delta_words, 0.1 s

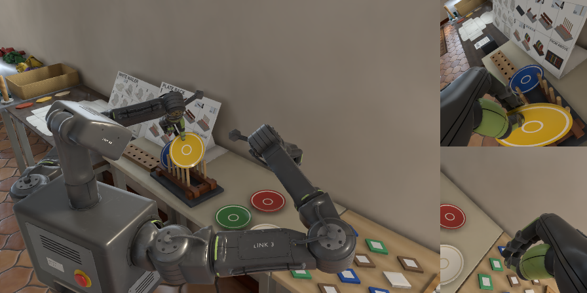R 154 650 985, 9 98 15, 55 -18 82, 0, tips 15 42 124, 24 50 125, 6 51 125, -10 42 60, -21 41 54. L -168 714 1348, 21 97 14, 54 1 -84, 1, tips 15 -36 124, 24 -51 126, 6 -52 125, -10 -43 56, -22 -41 51. Base. Camera 998, -2 49 87, 100 3 0

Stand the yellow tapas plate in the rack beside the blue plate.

R down 1 away 2 tipaway 0t500503499i499497499m500499499r500500500l500500500 L down 1 away 2 tipaway 0 close 1t502486495i498507498m500505497r500500500l501501501 B500500500
